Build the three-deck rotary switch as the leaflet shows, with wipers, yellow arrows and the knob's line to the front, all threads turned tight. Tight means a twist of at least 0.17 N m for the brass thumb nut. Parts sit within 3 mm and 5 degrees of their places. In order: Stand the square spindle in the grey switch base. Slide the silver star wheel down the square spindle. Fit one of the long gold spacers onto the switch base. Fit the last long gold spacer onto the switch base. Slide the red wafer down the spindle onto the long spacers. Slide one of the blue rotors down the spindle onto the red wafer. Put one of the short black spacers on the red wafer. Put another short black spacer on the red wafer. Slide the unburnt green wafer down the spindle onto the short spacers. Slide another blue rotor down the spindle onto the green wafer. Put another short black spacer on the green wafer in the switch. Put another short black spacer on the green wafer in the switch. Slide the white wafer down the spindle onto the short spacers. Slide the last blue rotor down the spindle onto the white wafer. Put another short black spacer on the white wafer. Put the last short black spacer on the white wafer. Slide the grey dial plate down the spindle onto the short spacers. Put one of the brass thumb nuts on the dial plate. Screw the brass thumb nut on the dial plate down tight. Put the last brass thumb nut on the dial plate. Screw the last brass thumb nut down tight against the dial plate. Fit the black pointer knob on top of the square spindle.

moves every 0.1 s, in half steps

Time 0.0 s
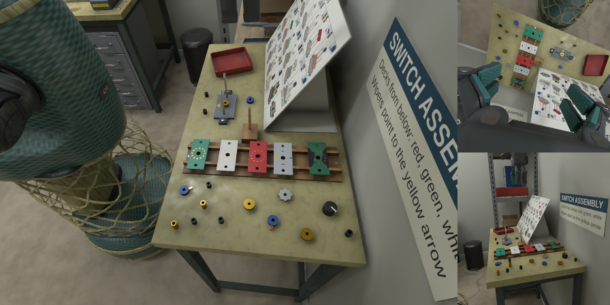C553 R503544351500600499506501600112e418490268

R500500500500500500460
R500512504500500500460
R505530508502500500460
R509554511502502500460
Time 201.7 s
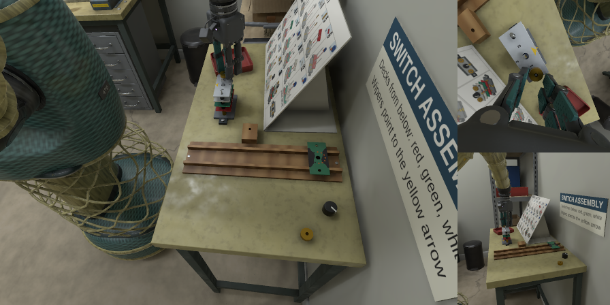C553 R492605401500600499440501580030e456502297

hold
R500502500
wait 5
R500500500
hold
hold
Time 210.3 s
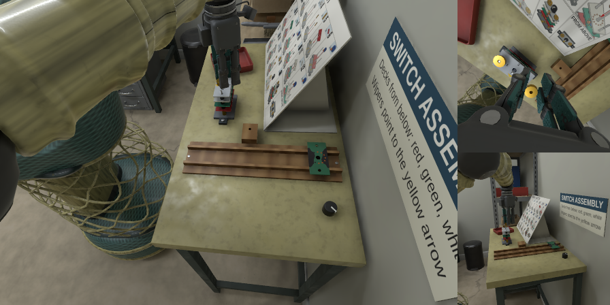C553 R492596380500600498533498406024e454525267

R489530525
R496524504
R500512502
hold
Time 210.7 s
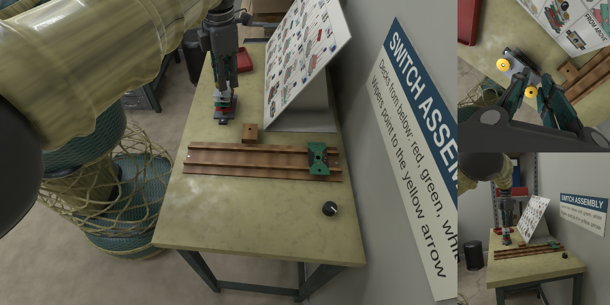C553 R491601382500600499533499405024e457526269

R500500500
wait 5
R500500500
hold
hold
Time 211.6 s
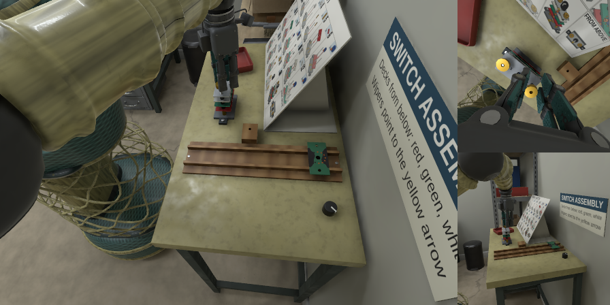C553 R491601382500600499532499405024e457526269

R500502500
R500506500
R500508502
R500510502
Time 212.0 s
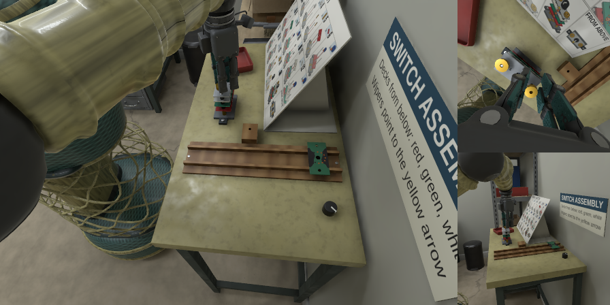C553 R491602382500600499532499405024e457527269

R500512500
R500512500
R500508502
hold
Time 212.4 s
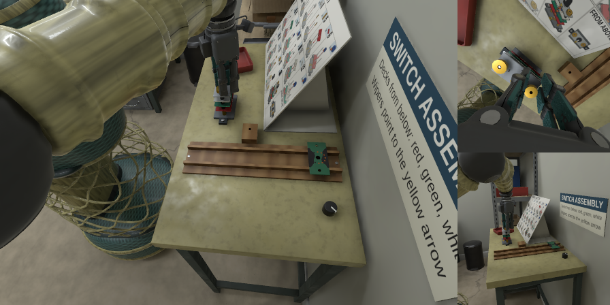C553 R491604382500600498532499405024e458527269

R500500500
hold
R500500500500508500490
R502498496500546500500e492488499
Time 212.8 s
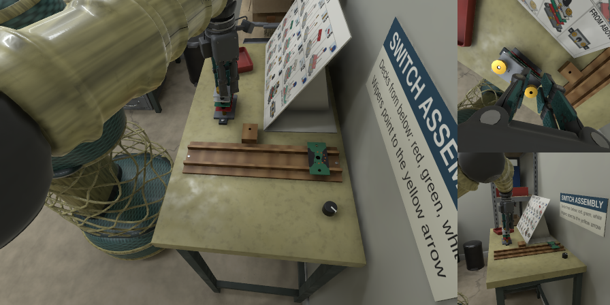C553 R491605382500600499532499405024e458527269

R501500490500584500500
R498500486500602500500e478468498
R496500486500606500500e476466501
R493500489498606500500e476462503
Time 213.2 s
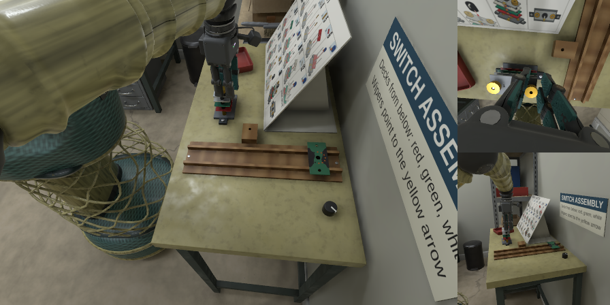C553 R491605379500600499470499405023e453521268

R491500491498608500500e475458507
R489500493498606500500e475456513
R487500495498606500500e473454515
R486500498498606500500e474452519
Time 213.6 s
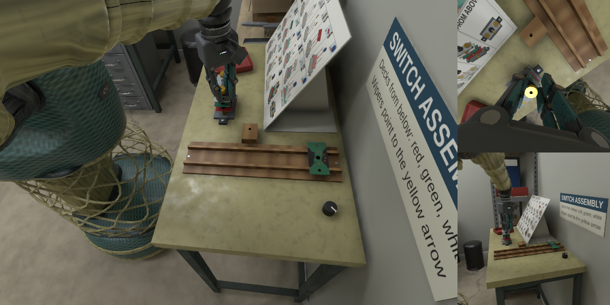C553 R488605376500600499406500466023e447512270

R486500502498606500500e475448525
R486500504500606500500e473446531
R487500507500608500500e472444537
R487500509500606500500e473442543
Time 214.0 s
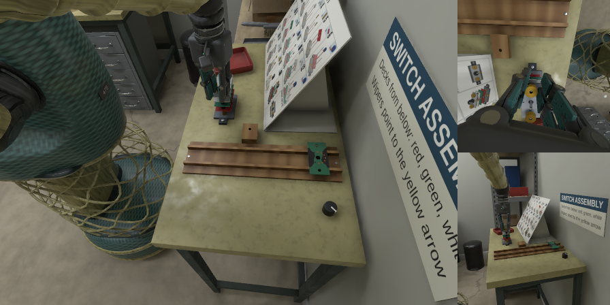C553 R485605377500600499411501545023e441500276

R489500511500606500500e471440551
R492500515498610500500e470438560
R494500517498612500500e467438568
R496500519500614500500e464434578
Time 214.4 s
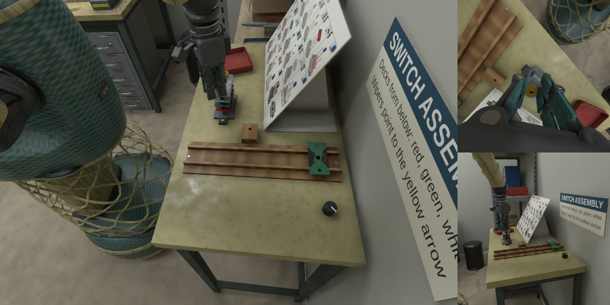C553 R483605379500600499473501596022e434486289

R500500520500616500500e463434589
R504500520500614500500e464440593
R504500514500580498500e473460567
R501500508500532498510
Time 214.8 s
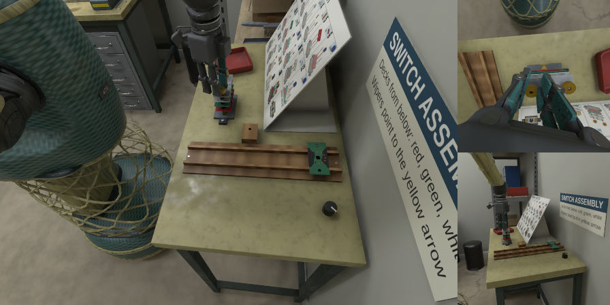C553 R483605382499600499545501589022e427474306

R498500500500472500507
R497500490500416500500e531542430
R498500484500388502500e540562405
R500500482500382502500e538568407
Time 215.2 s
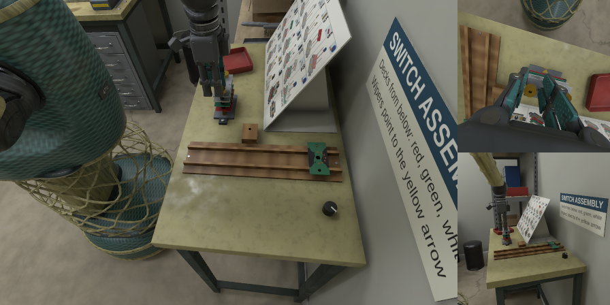C553 R483605380500600498502502600029e432481295

R502500486500384500500e535568418
R507500487500388500500e535566430
R511500487500390502500e534564440
R513500489500392502500e531562450
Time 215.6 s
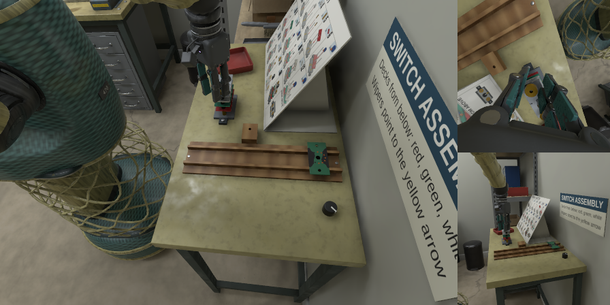C553 R484605378500600498432501574029e439496279

R513500493500394500500e528558459
R514500496500394500500e529554467
R514500500500394500500e529552473
R514502502500394500500e528550479
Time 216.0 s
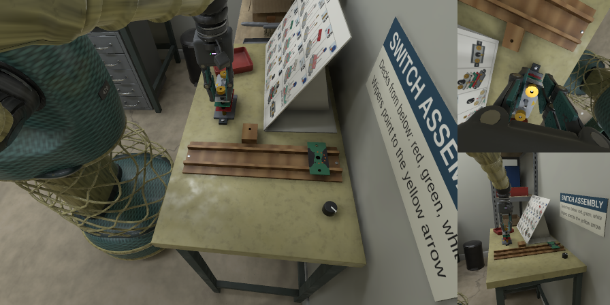C553 R487604376500600498400500501029e445508271

R515502504500394500500e526548483
R513500509500396502500e527544489
R511500511500394502500e527542493
R507500513500394500500e526540495
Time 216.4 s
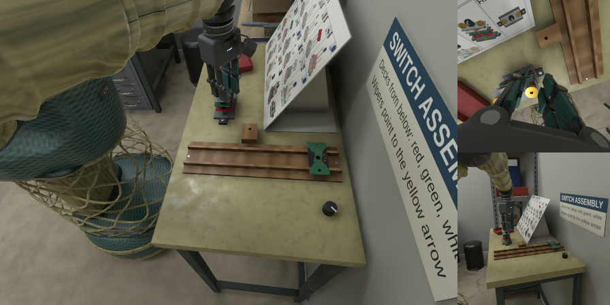C553 R490605377500600498430499429029e451519269

R506500513502394500500e526540497
R502500516502394500500e524538499
R500502516500394500500e524536501
R500500514500414500500e518528502
